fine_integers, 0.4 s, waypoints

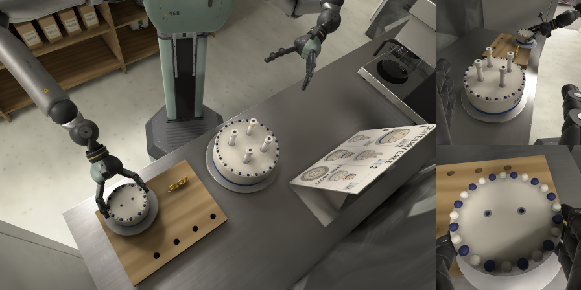R 656 -276 85, 72 34 -60, 42 -91 -1, 110, tips 0 -66 146, 23 64 147, 0 62 147, -23 59 148. L 368 284 283, 61 -74 -29, -77 -64 0, 126, tips 0 76 145, 23 -74 147, 0 -74 147, -23 -74 147. Camera 940 -121 932, -45 17 -88, 18 98 10
65648,-27599,8518,-25862,-5616,-12841,11047,0,-6593,14591,2303,6362,14708,0,6224,14713,-2303,5850,14751,36840,28414,28333,19764,-9278,14620,12610,0,7575,14485,2303,-7410,14652,0,-7410,14652,-2303,-7410,14652

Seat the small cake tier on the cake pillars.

65051,-25556,12985,-25869,-5620,-12862,9580,0,-4303,14864,2303,4902,14884,0,4948,14828,-2303,4842,14868,36879,28410,28329,19758,-9283,14631,12610,0,7576,14485,2303,-7410,14652,0,-7410,14652,-2303,-7410,14652
